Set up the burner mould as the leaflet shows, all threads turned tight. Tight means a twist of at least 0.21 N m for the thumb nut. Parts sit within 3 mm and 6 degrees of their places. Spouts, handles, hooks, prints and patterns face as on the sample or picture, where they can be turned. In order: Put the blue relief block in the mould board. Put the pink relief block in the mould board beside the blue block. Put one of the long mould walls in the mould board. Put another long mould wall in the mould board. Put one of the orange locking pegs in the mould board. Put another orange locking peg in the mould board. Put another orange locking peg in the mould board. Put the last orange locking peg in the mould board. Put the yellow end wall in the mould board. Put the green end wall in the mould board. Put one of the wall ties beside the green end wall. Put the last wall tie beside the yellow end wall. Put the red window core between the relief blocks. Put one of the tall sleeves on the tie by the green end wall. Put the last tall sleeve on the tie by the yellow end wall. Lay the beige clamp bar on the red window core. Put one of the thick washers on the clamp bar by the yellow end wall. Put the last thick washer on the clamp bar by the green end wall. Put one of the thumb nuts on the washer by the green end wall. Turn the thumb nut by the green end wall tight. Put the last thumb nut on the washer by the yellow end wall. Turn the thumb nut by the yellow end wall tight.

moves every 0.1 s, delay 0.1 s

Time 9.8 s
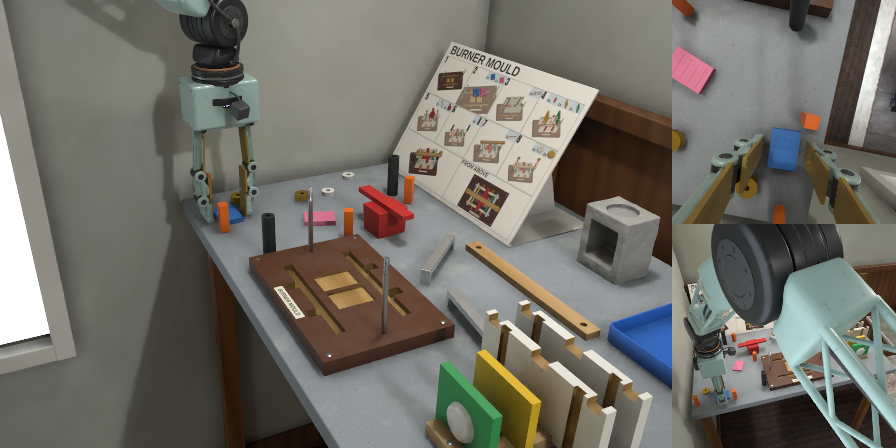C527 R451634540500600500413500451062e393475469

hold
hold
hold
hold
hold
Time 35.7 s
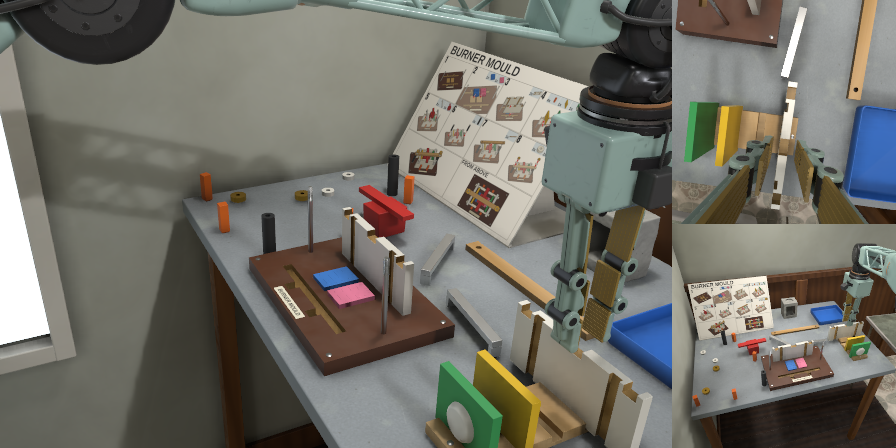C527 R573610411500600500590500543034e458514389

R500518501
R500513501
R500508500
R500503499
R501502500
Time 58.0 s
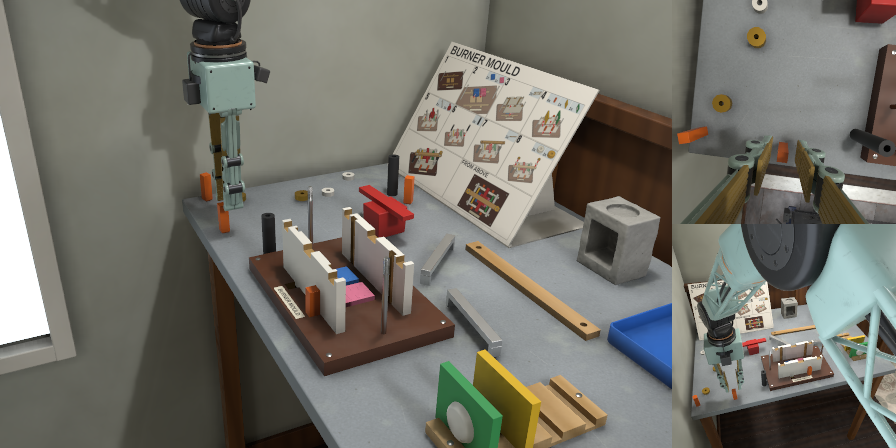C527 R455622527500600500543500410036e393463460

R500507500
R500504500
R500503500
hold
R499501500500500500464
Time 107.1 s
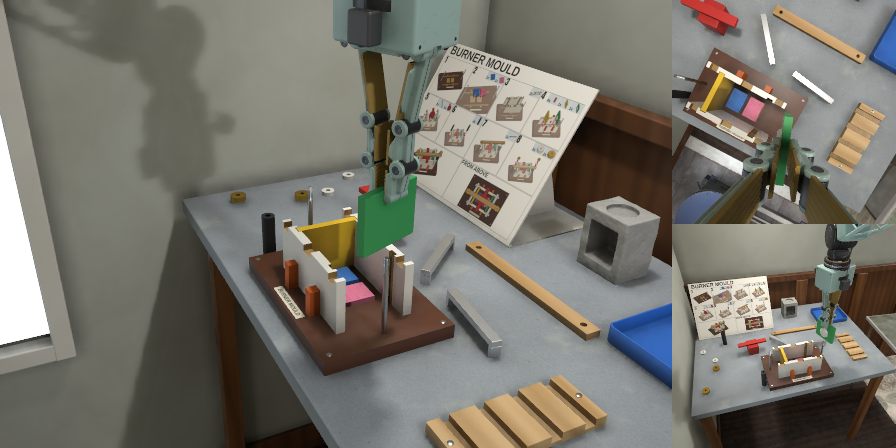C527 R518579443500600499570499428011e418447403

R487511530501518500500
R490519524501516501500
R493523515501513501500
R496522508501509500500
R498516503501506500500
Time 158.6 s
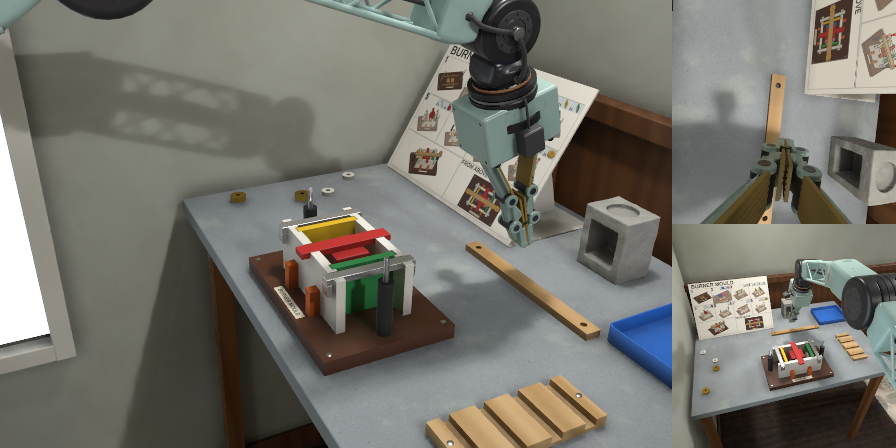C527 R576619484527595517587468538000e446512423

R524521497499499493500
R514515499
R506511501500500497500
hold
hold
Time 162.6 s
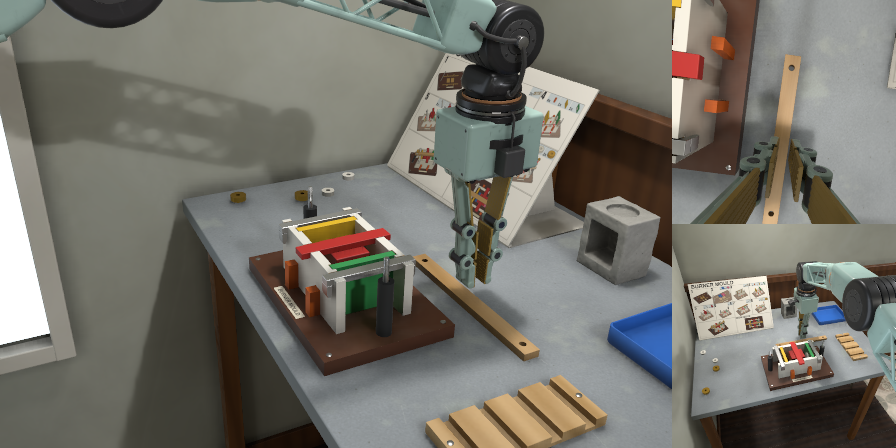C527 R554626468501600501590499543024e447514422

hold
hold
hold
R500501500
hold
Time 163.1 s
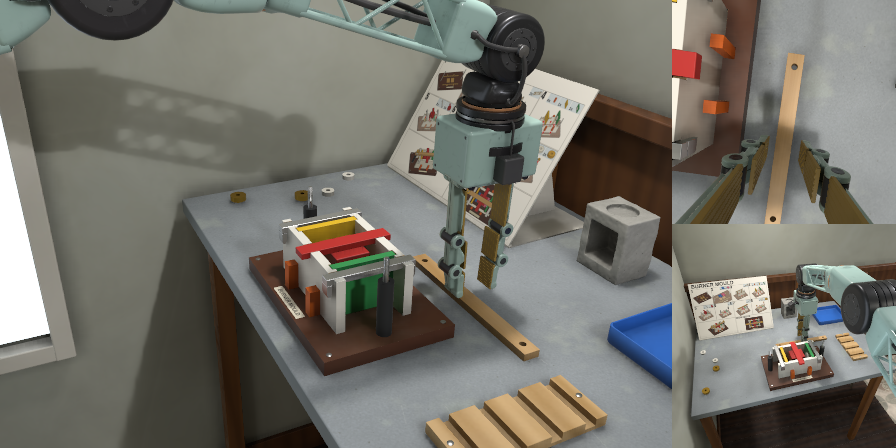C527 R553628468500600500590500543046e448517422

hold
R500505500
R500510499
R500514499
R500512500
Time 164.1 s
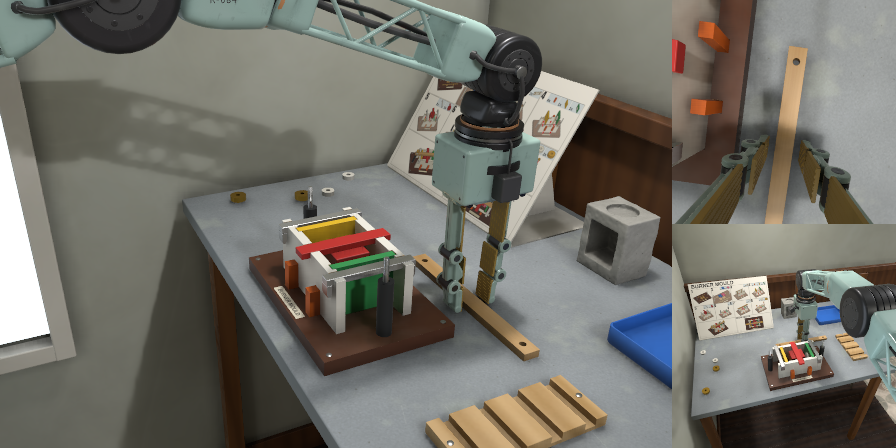C527 R553634468500600500590500543046e449520422

hold
hold
hold
hold
hold
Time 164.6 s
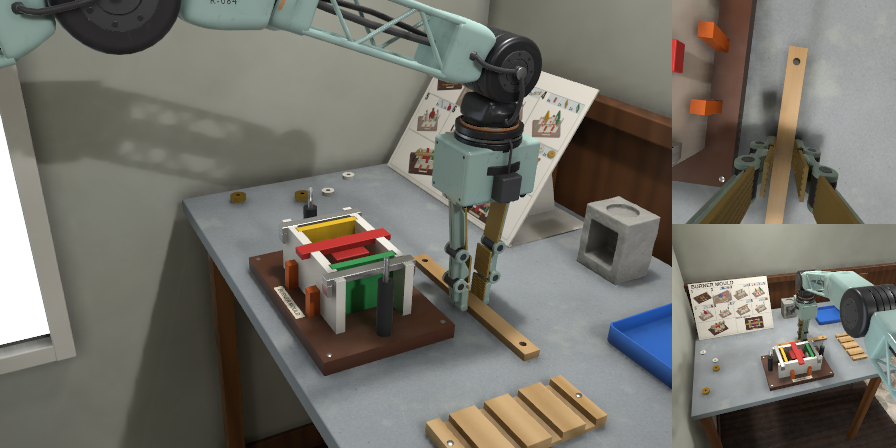C527 R553634468500600500590500543025e449520422

R500494500
R500485500
R496471500
R491458501
R482451501
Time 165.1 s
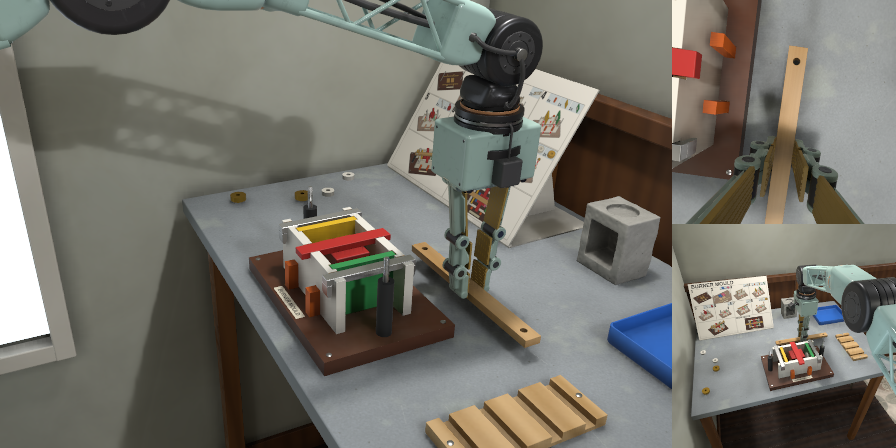C527 R552627468500600500590500543025e448515422

R473452501
R465458501
R459463501
R454468501
R450472502
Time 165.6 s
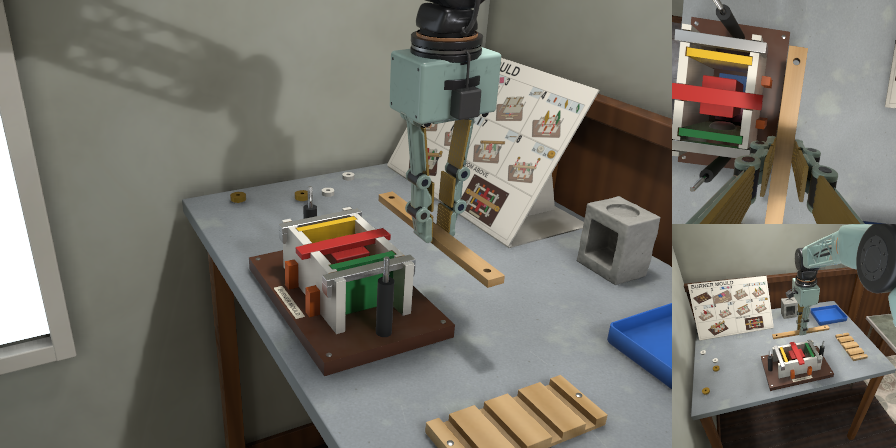C527 R536605468502600501590498543025e436483421

R450475502
R451479502
R456486502
R463495502
R474503501
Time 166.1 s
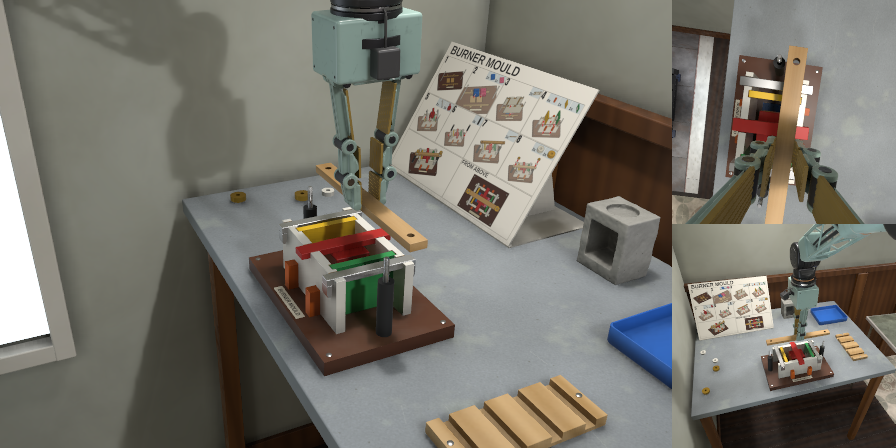C527 R511594470502600500590498543025e418456420

R487508501
R496508501
R500505500
R500501500
hold
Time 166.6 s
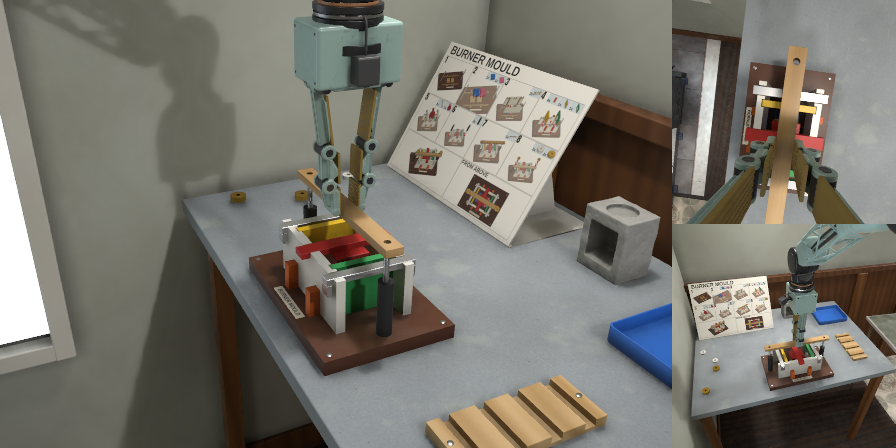C527 R506597470499600500590501543025e416454421

hold
R500502500
R500505500
R500507500
R500507500
R500506500501500499500
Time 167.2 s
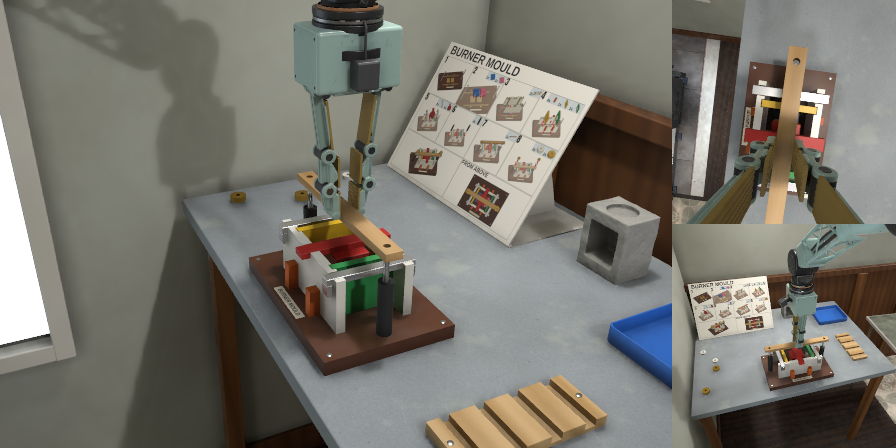C527 R506598470500600500590501543025e416455421

R501508500
R500510500
R500514500
R500514500
R500512500
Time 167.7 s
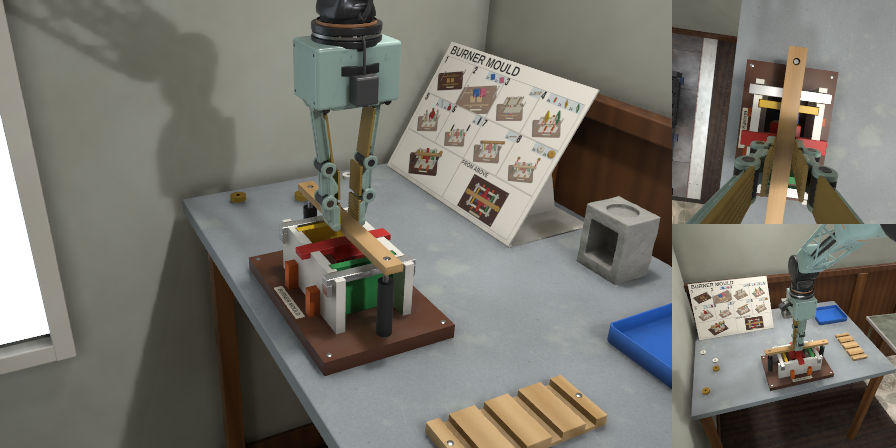C527 R506603470500600501590500543025e417457421

R499509499
R499509499
R499511499
R500512500
hold
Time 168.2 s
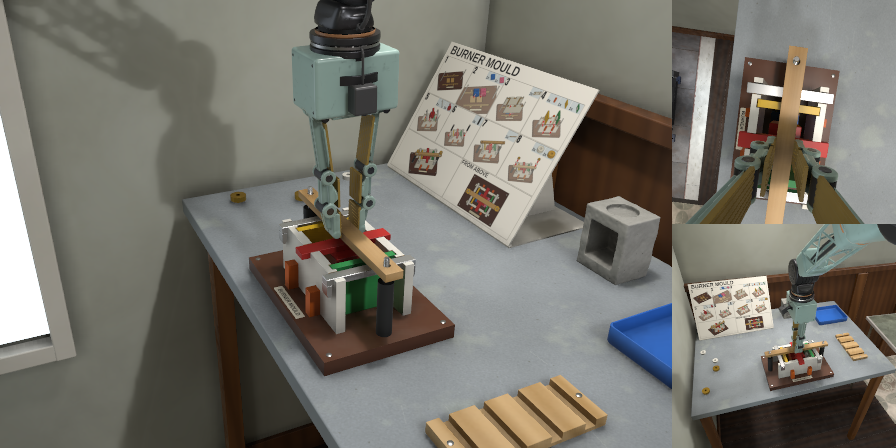C527 R506605470501600501590499543025e418457422

hold
R499506499
R499499499
R499491499
R500483500
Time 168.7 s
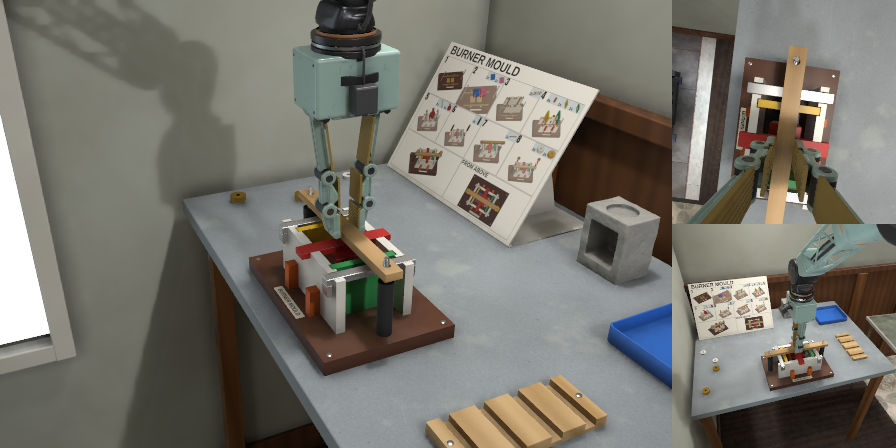C527 R506606470500600501590499543025e418457422

R500481500
R500486500
R500491501
R500494501
R500497500
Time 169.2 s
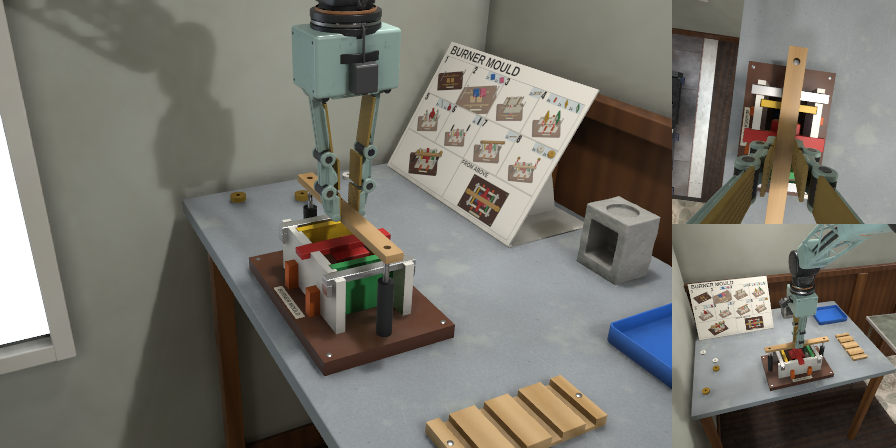C527 R506598470501600501590499543025e416454421

hold
hold
hold
R500501500
R500503500
R500504500
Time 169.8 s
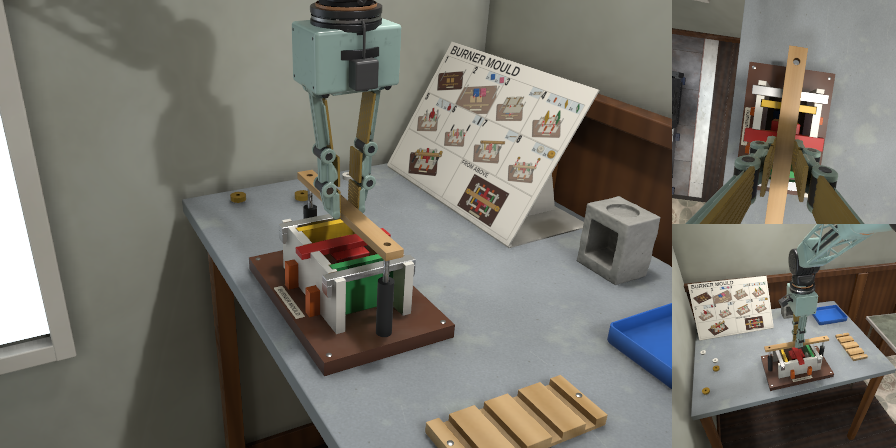C527 R506598470500600501590499543025e416454420

R500504500
R500503500
hold
R500501499501500500500
R501501499
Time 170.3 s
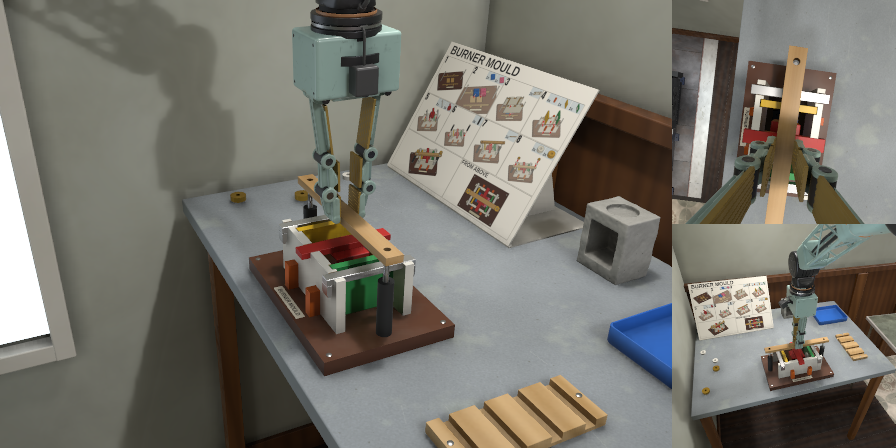C527 R506600470500600501590499543025e416455421

hold
hold
R500500501
R500500502
R499500502
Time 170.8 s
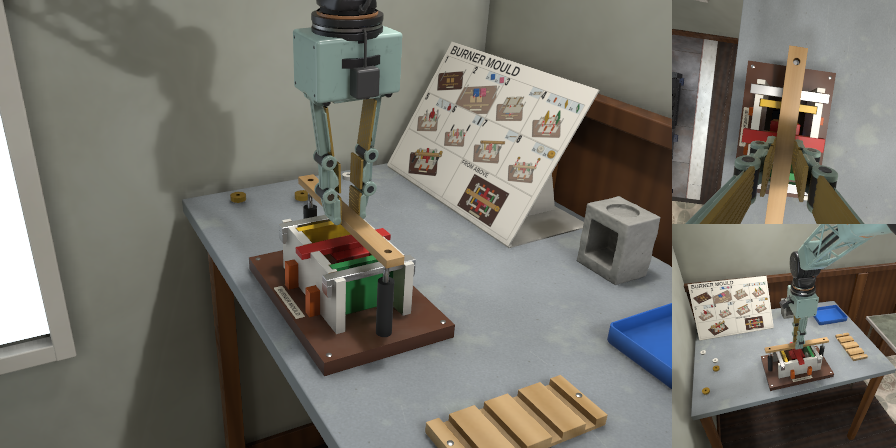C527 R506600470500600502590499543025e417455420

R498500500
hold
R499500499
R500500499
R501500498
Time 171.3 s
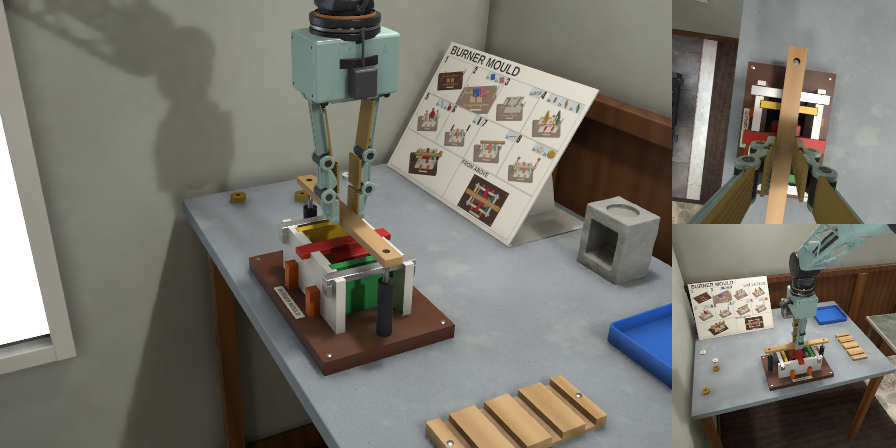C527 R506600470500600502590499543025e416454420

hold
R501501500
R501503501
R500506501
R500510501
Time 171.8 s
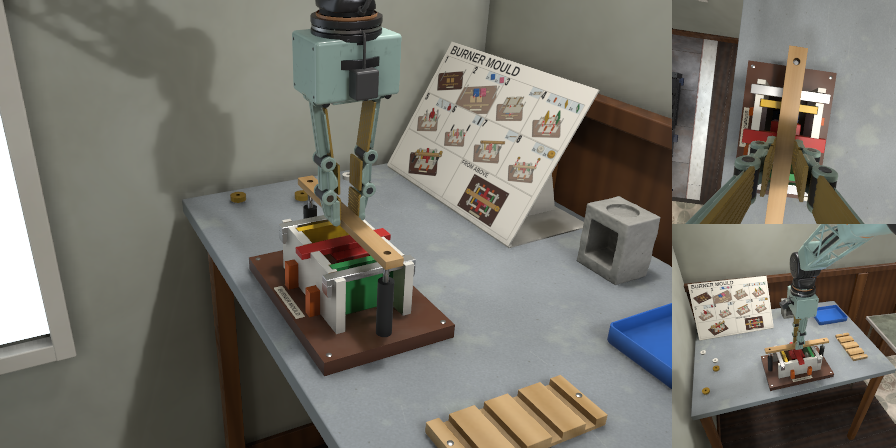C527 R506601470500600502590499543025e417455420

R499513500
R500514500
R500511500
R500508500
R500506500
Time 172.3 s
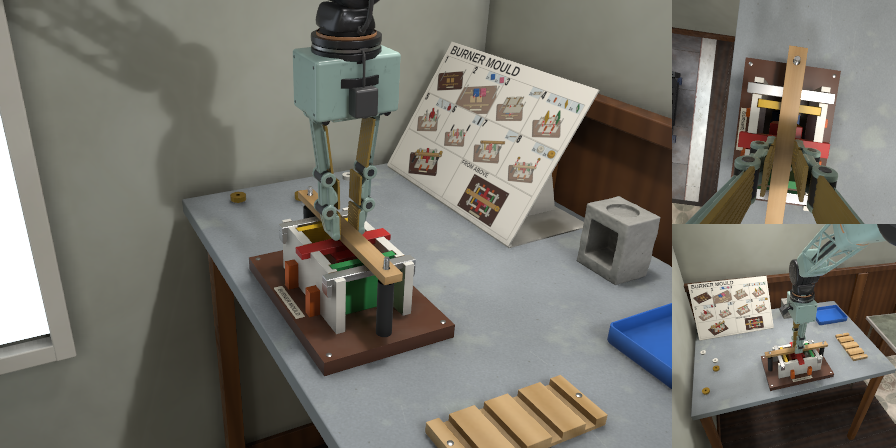C527 R506607470500600501590499543025e418458421

R500504500
R500503500
hold
hold
R500502500500500500513
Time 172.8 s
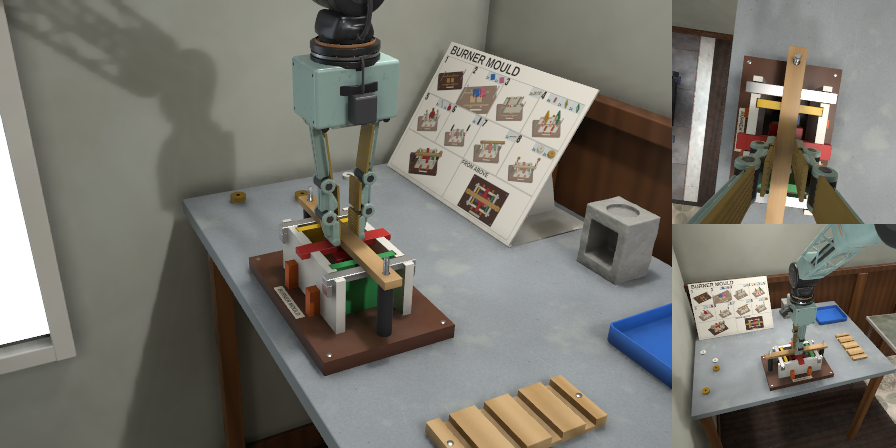C527 R506608470501600501590499543025e419458422

hold
hold
R500501500
R500498500
R500491500
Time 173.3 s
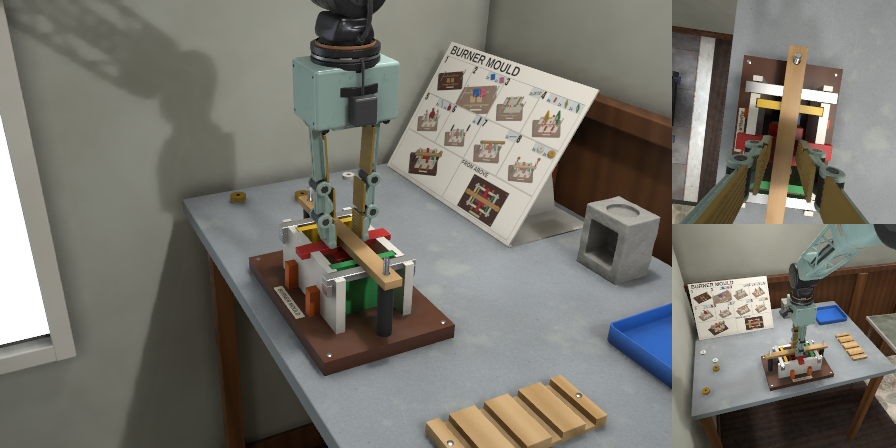C527 R506609470501600501590499543038e419459422

R500483501500501500500
R499473509500502500500
R498470519501504501508
R497476534501507501500
R496485546501508501500
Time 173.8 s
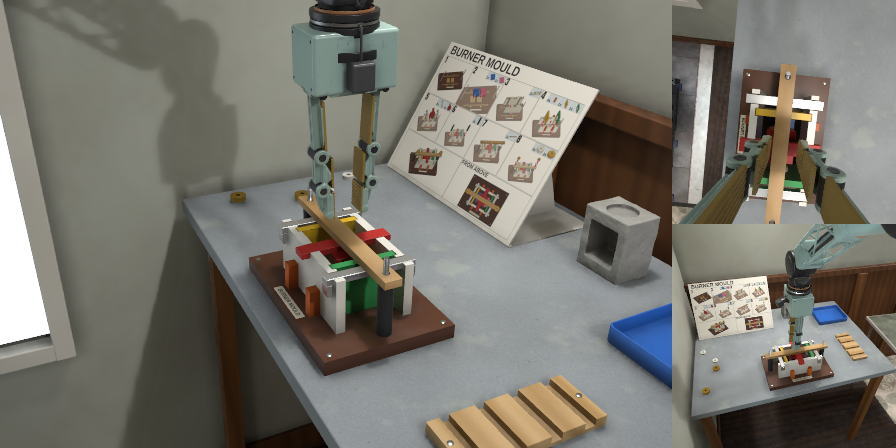C527 R505597475500600502592499540044e416455422

R495495554501509501500
R495499556502510501500
R496502555503511501500
R495505555503512500500
R495507555503512500500
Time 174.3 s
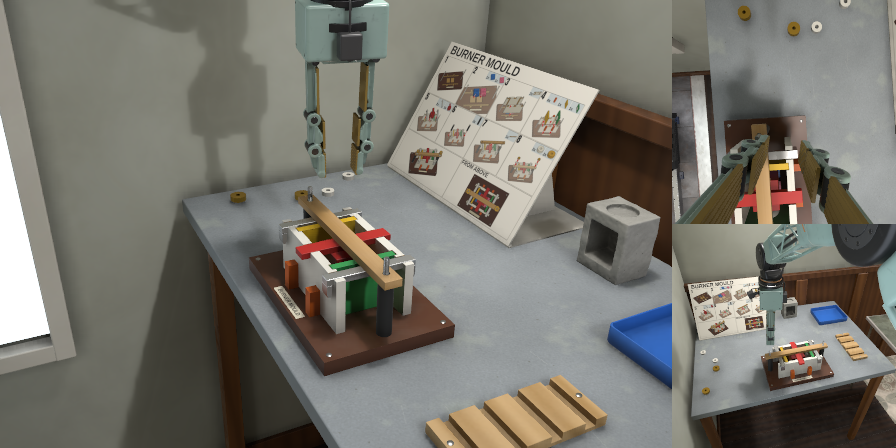C527 R503595502499600504597500522046e415463435

R495507555504512500500
R496508555504512500500
R495510555504512500500
R495512555504512499500
R496515554504512499500
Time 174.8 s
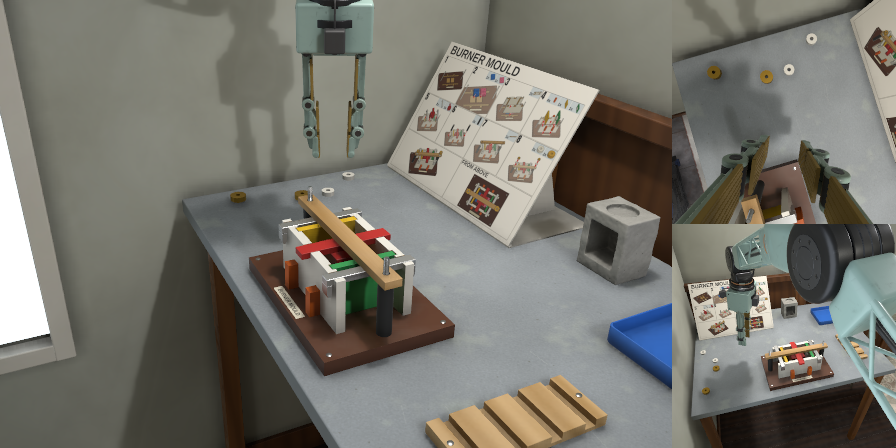C527 R501598531500600508600500500046e414478450

R496517552504512499500
R496521551504511499500
R496526549504511499500
R497531546504510499500
R498537538504509499500
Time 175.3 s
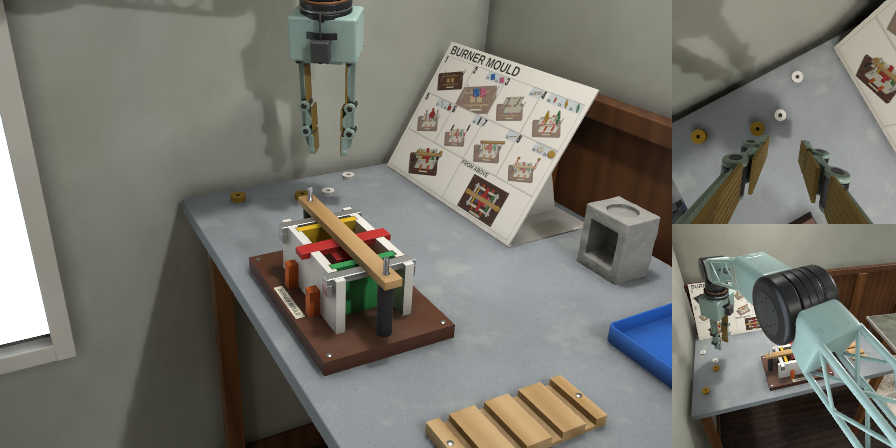C527 R499608557502599511598500480046e414500465

R499539529504508499500
R499535519503506499500
R501531511503505499500
R501522504
R501512501502502499500
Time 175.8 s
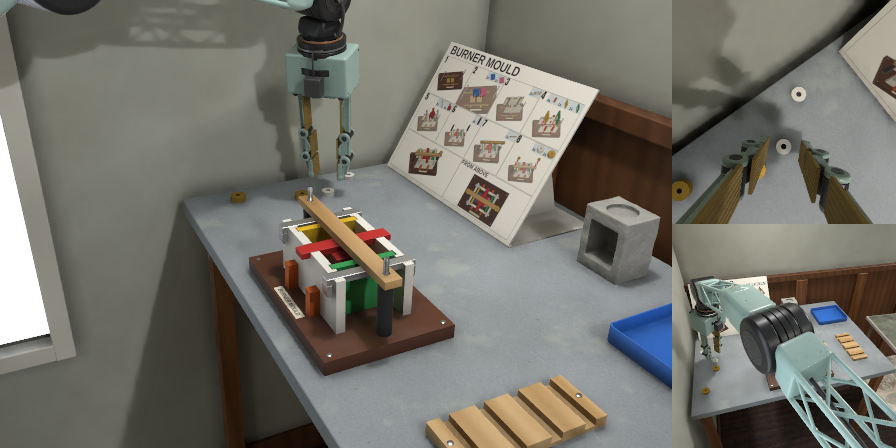C527 R498626568504599513595500468046e413520473

R501505500
R500502500
hold
hold
R500505500
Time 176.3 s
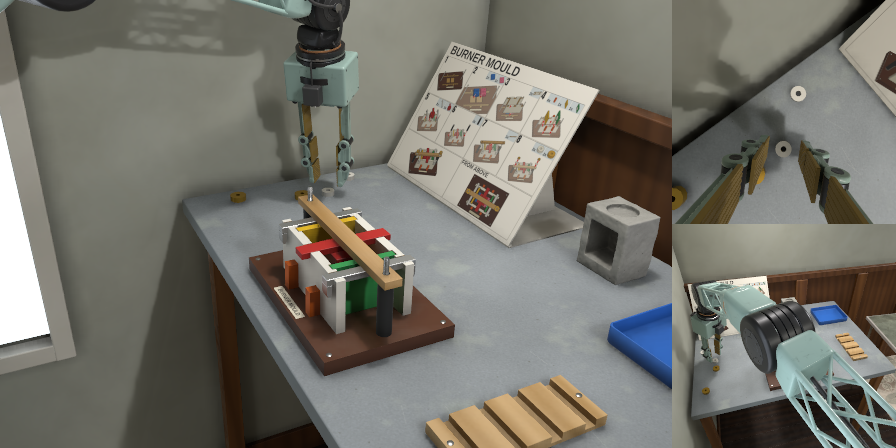C527 R498628568505599515594500467046e413519473

R500510500
R500513500500499500500
R500511499
R500508499
R500505500
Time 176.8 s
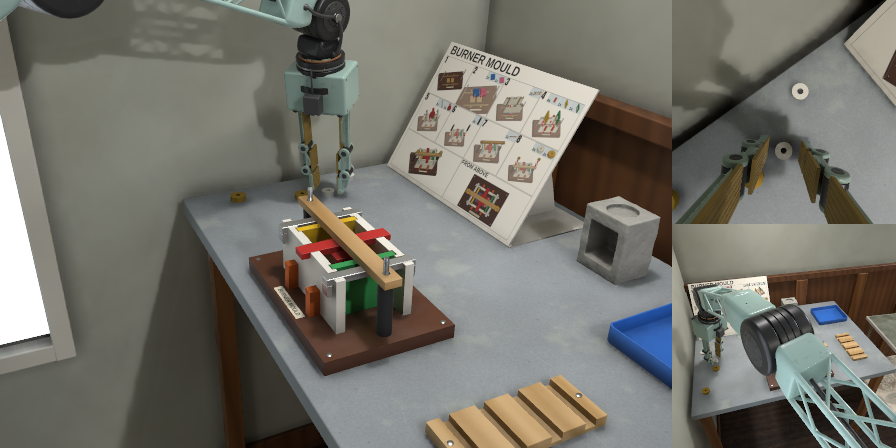C527 R498633568505599515595500468046e414521474

R500502500
R500501500
R500500500500500500467
hold
hold
hold
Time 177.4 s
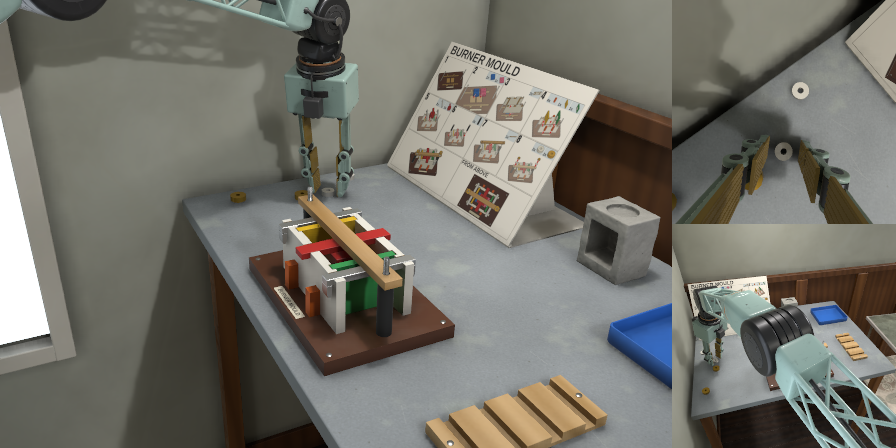C527 R498634568505599515595500468041e414522474

hold
hold
R500499499
R500491497
R499482493
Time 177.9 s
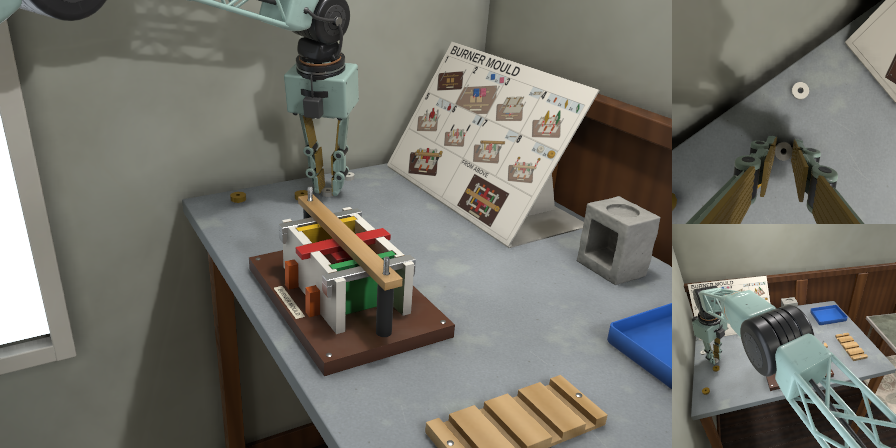C527 R498634568505599515595500468025e414522474

R498474481
R498472469
R497470459
R497469454
R496470451
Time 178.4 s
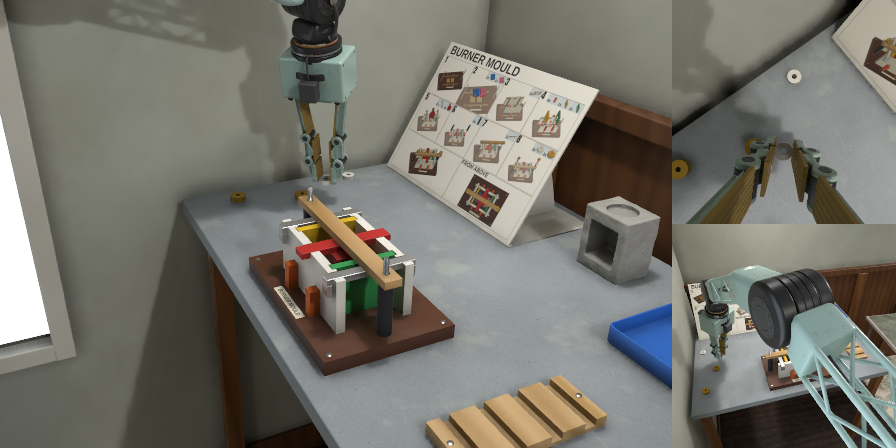C527 R497622557506598516595499468025e412498466

R496470449
R495471450
R496471450
R497472450
R497474449
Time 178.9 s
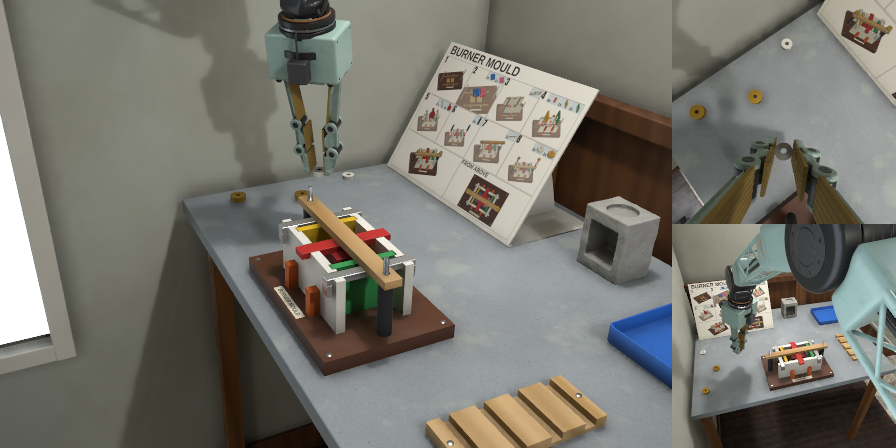C527 R495607531507598517595499468025e409469449

R497476449
R497478451498501501500
R497485457
R498492464
R499500476
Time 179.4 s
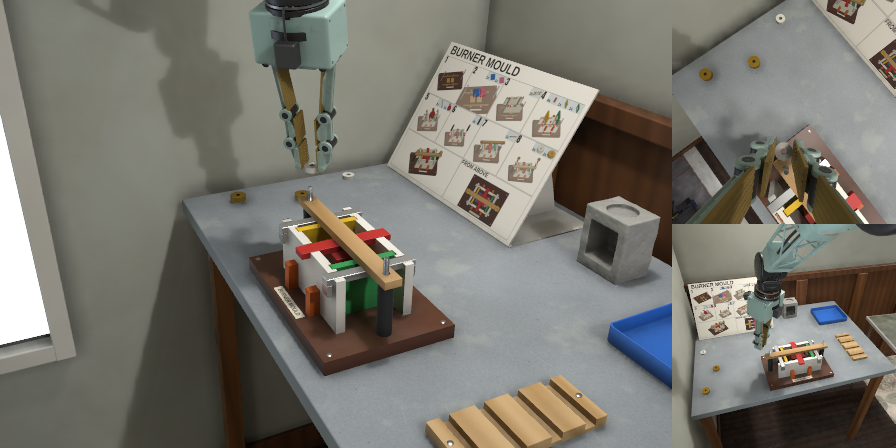C527 R493595505507598516594499467025e405450432

R500506487
R501507496
hold
hold
hold
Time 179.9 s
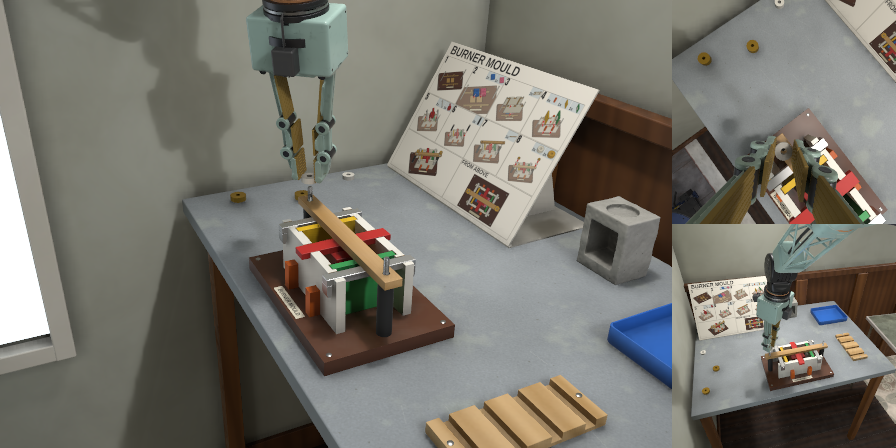C527 R492596498506599515594500467025e405449429

R500501500
R500503500
R501505501
R501506501
R500506500
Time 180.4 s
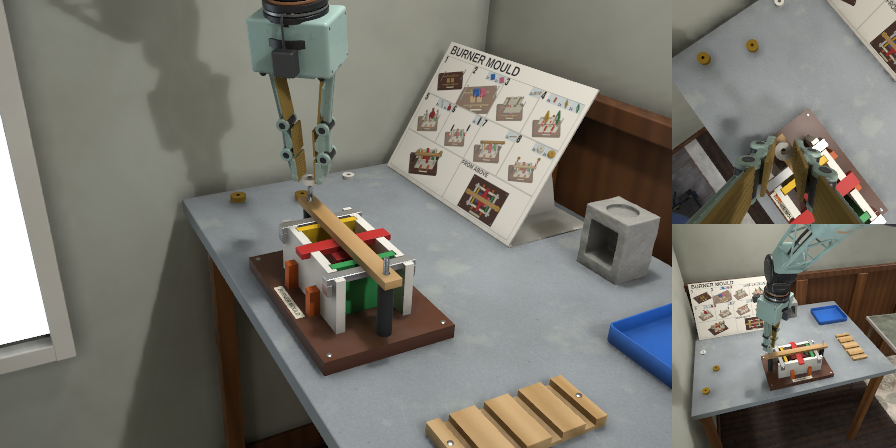C527 R492597498506599515594499467025e406449430

R500507500
R500508500501500500500
R500510500
R500510500
R500509500
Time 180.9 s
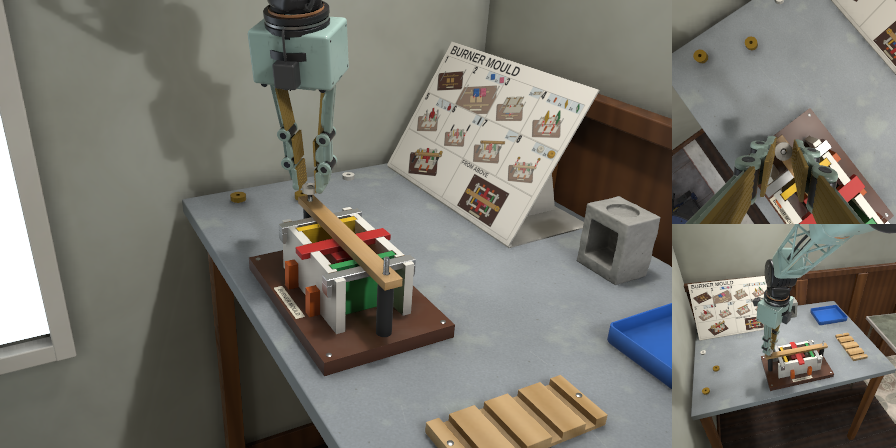C527 R492601498505599515594500467025e407451430

R500508500
R500506500
R500504500
hold
hold
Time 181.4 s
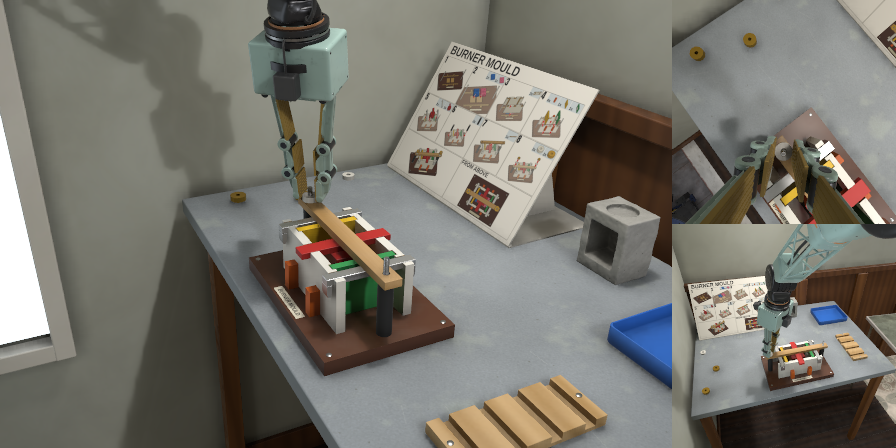C527 R492605498506599515594500467025e408453431

R500501500500500500513
hold
hold
hold
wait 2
R500496500
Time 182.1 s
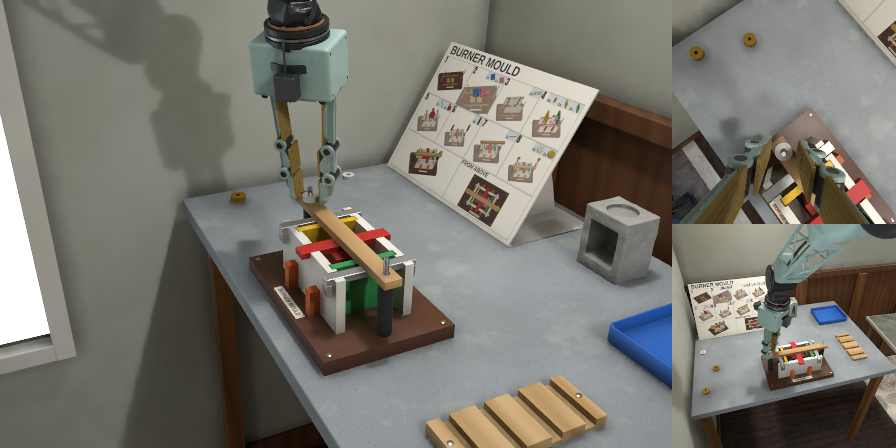C527 R492605498506599515594500467038e408453431

R500488501
R502486512500501500508
R505492531501502500500
R508503547502503499500
R509509553503503498500
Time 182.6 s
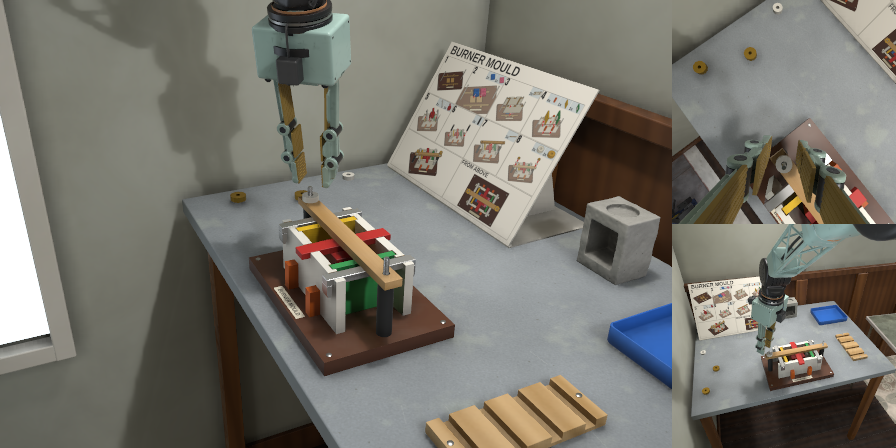C527 R494601506506599516594500465043e407453433

R509510555505504498500
R510513555505504498500
R510513555506504497500
R509513555506505497500
R509513554507505496500
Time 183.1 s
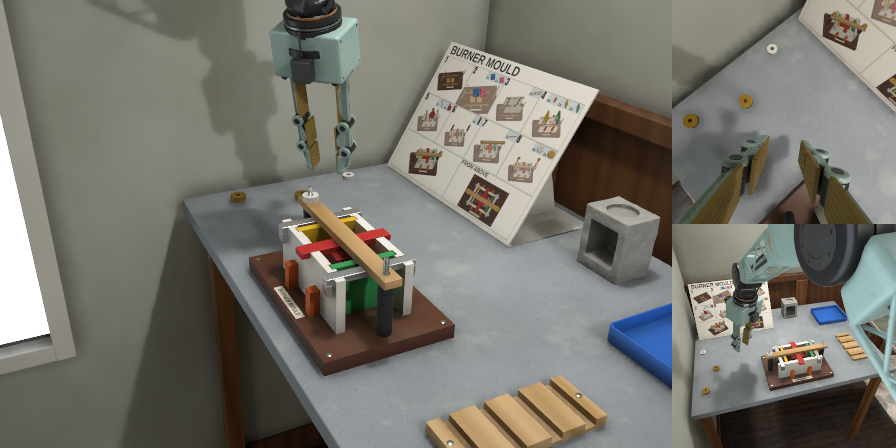C527 R499606534509597521591500459046e410469447

R510514555507505496500
R509515554507505496500
R509515555506505496500
R510516554506504496500
R510517554506504496500
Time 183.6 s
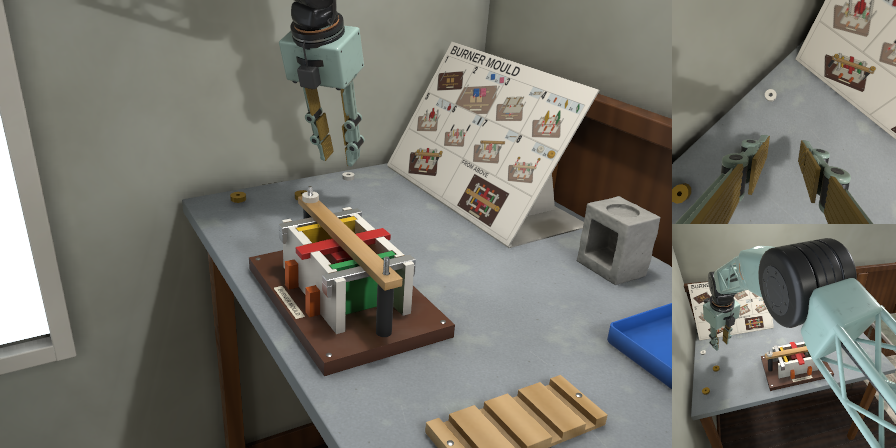C527 R504613562515595527587500451046e411488461

R510519552506504496500
R508520549506504496500
R507520541505503497500
R506519532505502497500
R505517522504502497500
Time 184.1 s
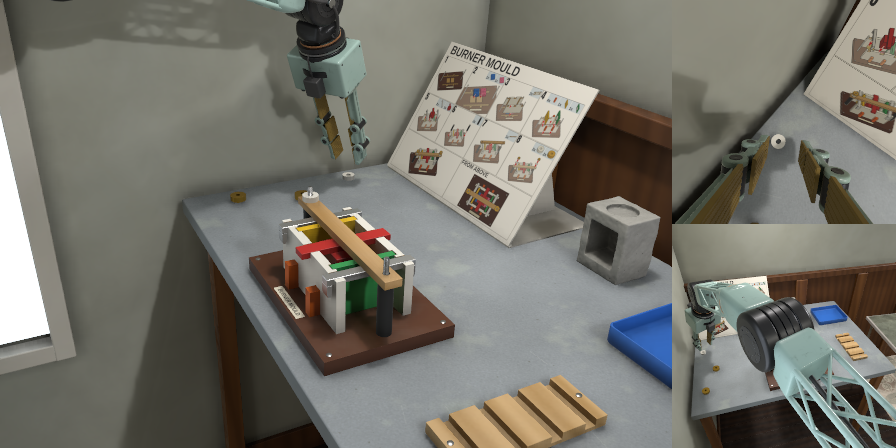C527 R508623585520593531584500445046e412516474

R503513513
R502508506
R501504502502500499500
hold
hold
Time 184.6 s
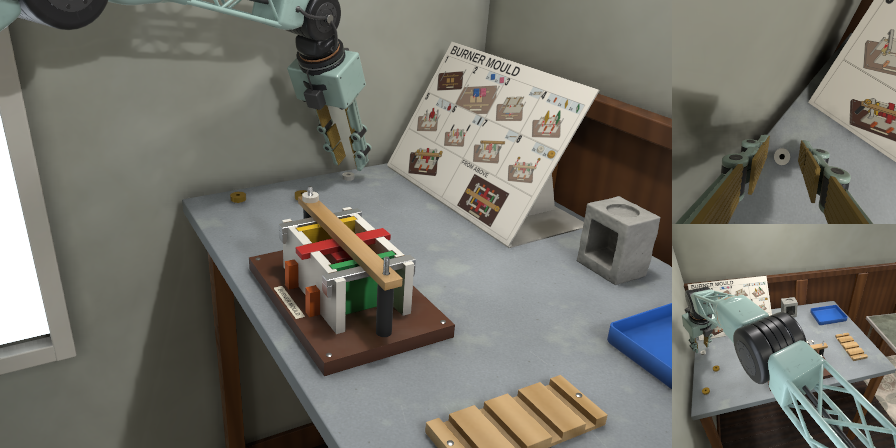C527 R509628590523592533583500444046e411525477

hold
R500505500
R500510500
R500513500
R500511500
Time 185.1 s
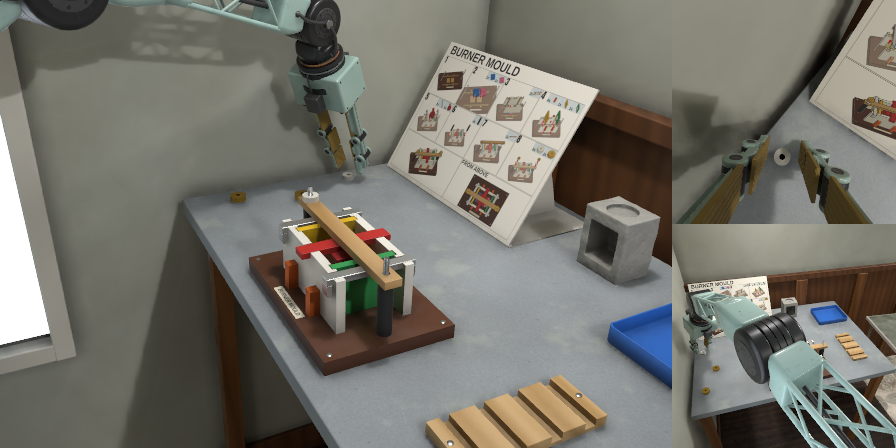C527 R509630590523591534583500444046e411526477

R500508501
R500506501
hold
hold
R500500500
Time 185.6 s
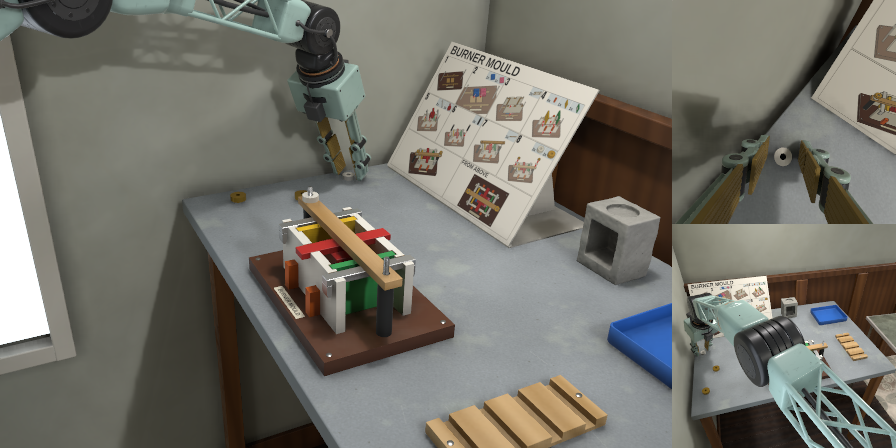C527 R509633590523591534583500444046e412528477

R500500500500500500467
hold
hold
hold
hold
hold
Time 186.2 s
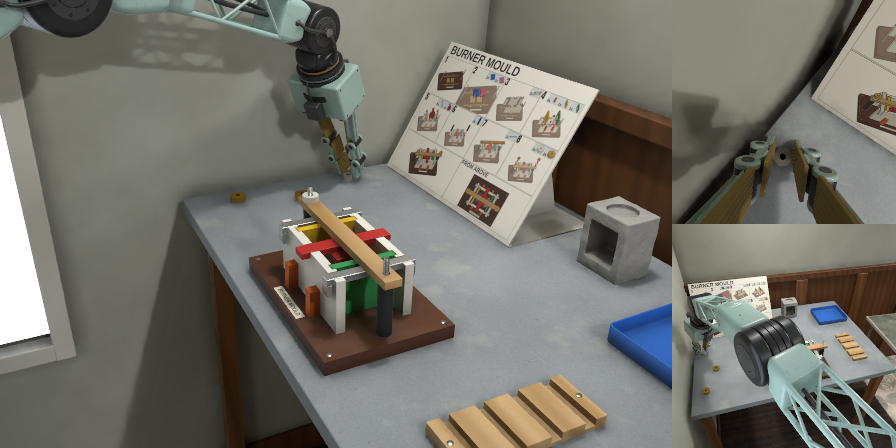C527 R509633590523591534583500444025e412528477

R500499499
R500491497
R501482493
R502476479
R503477465
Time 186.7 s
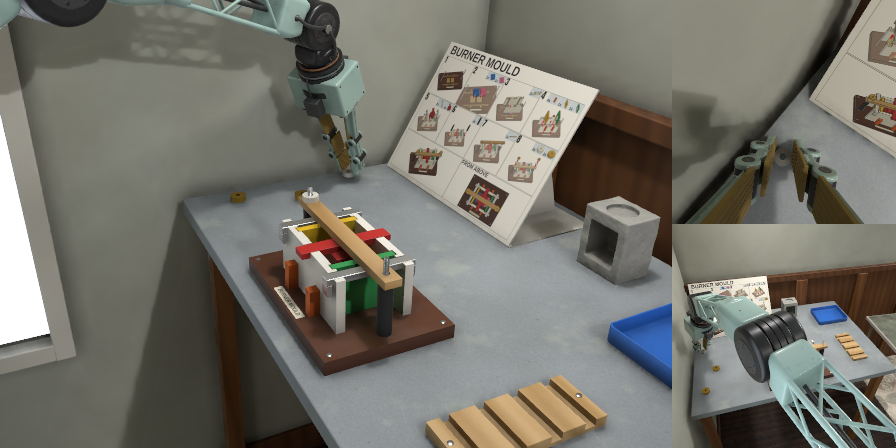C527 R509630589523591534583500444025e411523476

R503477453
R503478448
R504481444
R504483445
R504484444
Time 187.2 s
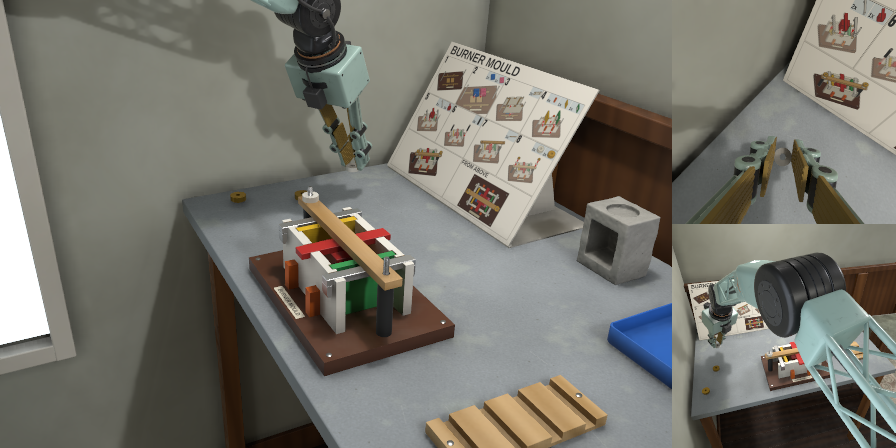C527 R511619565525590535583500444025e412492462

R504485445
R505485444
R505486445
R505487444
R505487444
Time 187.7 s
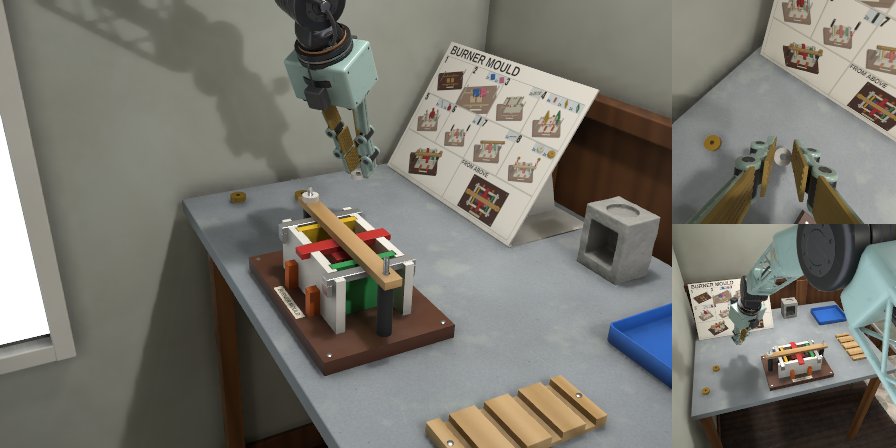C527 R513611536524590535583500444025e413471445

R504488444
R504487445
R505486444
R506487444
R506488444
